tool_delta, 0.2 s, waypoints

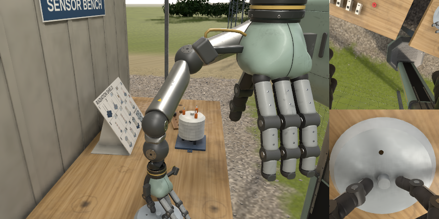R -20 628 662, 2 100 -3, 77 -3 -63, 30, tips 0 -24 145, 23 103 129, 0 23 146, -23 103 129. L 126 164 317, 0 100 1, -15 -1 99, 126, tips 0 76 145, 23 -74 147, 0 -74 147, -23 -74 147. Base. Camera 660, 0 38 93, 100 0 0

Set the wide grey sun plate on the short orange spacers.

R500500501500500500489t500508500i500500500m500493500r500500500 L500500500 B500500500
